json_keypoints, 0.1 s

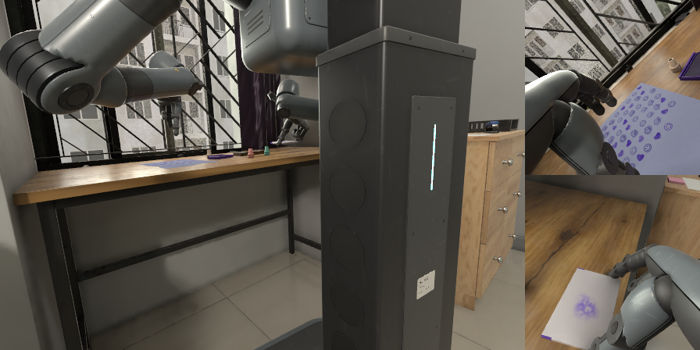R 471 -224 821, 49 8 -87, 11 -99 -3, 63, tips 16 -8 123, 28 99 125, 6 44 64, -13 42 57. L 556 199 895, 31 -3 -95, -94 11 -31, 80, tips 17 2 123, 28 -95 125, 6 -95 124, -13 -41 67. Base. Camera -351 365 854, 86 -48 -16, -49 -87 -5
{"right": {"points": [412.5, -233.4, 925.8, 466.3, -182.9, 822.5, 475.6, -265.0, 820.2], "thumb": [16.2, -7.7, 123.4], "index": [28.3, 98.7, 124.9], "middle": [5.6, 44.5, 63.8], "ring": [-13.5, 42.2, 56.7]}, "left": {"points": [518.0, 202.1, 1009.4, 508.2, 204.1, 879.7, 602.8, 193.0, 911.2], "thumb": [17.1, 1.7, 123.1], "index": [28.0, -95.0, 124.6], "middle": [5.6, -95.2, 124.0], "ring": [-13.1, -40.7, 66.9]}, "base": [0.0, 0.0, 0.000]}

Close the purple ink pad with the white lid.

{"right": {"points": [444.9, -204.4, 925.6, 497.3, -158.7, 822.2, 508.3, -225.1, 820.3], "thumb": [17.8, 5.9, 125.4], "index": [27.5, 85.0, 126.7], "middle": [5.6, 44.6, 63.9], "ring": [-13.3, 41.5, 57.2]}, "left": {"points": [518.4, 202.3, 1009.4, 508.4, 204.2, 879.6, 603.3, 193.1, 911.2], "thumb": [17.0, 2.3, 123.0], "index": [28.3, -94.6, 124.6], "middle": [5.6, -95.4, 124.0], "ring": [-13.2, -40.6, 66.2]}}
